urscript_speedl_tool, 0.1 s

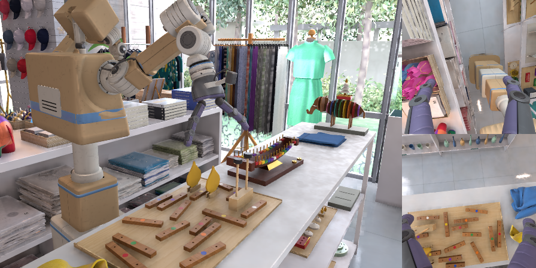R 48 203 733, 27 92 -27, -69 -1 -72, 126, tips 0 -101 127, 0 102 129. L -411 243 1679, 0 100 0, 72 0 -69, 126, tips 0 75 146, 0 -74 147. Base. Camera 498, 0 25 97, 100 -1 0

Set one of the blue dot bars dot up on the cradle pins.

speedl(in_tool([-0.036, 0.025, 0.076, 0.00, 0.00, 0.00]), a=5) # right
rq_move(0) # right
set_thumb([0.000, 0.115, 0.094]) # right
set_index([0.000, -0.124, 0.084]) # right
speedl(in_tool([0.000, 0.000, 0.000, 0.00, 0.00, 0.00]), a=5) # left
rq_move(0) # left
set_thumb([0.000, 0.000, 0.000]) # left
set_index([0.000, 0.000, 0.000]) # left
set_base([0.000, 0.000, 0.00])
